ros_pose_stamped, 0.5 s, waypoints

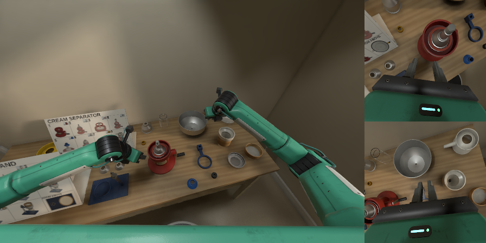R 656 -155 258, 48 8 -88, 16 -99 0, 13. L 461 212 191, 39 -20 -90, -44 -90 1, 42. Base. Camera 136 1 762, 70 0 -72, 1 -100 0
right_pose: {position: {x: 0.6562, y: -0.1552, z: 0.2584}, orientation: {x: -0.965, y: -0.080, z: -0.248, w: 0.021}}
right_gripper: {position: 0.0133}
left_pose: {position: {x: 0.4613, y: 0.2115, z: 0.1909}, orientation: {x: 0.949, y: -0.220, z: 0.218, w: 0.055}}
left_gripper: {position: 0.0422}
base: {forward: 0.0000, left: 0.0000, turn_left: 0.000}

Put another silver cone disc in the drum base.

right_pose: {position: {x: 0.6566, y: -0.1549, z: 0.2582}, orientation: {x: -0.965, y: -0.079, z: -0.248, w: 0.021}}
left_pose: {position: {x: 0.4889, y: 0.3753, z: 0.1141}, orientation: {x: 0.948, y: -0.221, z: 0.221, w: 0.055}}
base: {forward: 0.0001, left: -0.0002, turn_left: 0.000}
